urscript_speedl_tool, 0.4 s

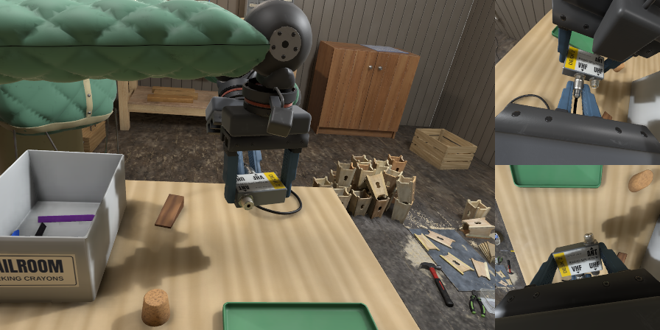R 44 265 455, 2 100 -3, -95 1 -33, 75. L 28 268 513, 18 68 -71, -94 -9 -33, 17. Camera 372, 5 44 89, 99 -10 0

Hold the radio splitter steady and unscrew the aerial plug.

speedl(in_tool([-0.001, -0.004, 0.000, 0.00, 0.00, 0.00]), a=5) # right
rq_move(111) # right
speedl(in_tool([-0.002, -0.002, -0.001, -1.47, 0.00, -1.56]), a=5) # left
rq_move(231) # left
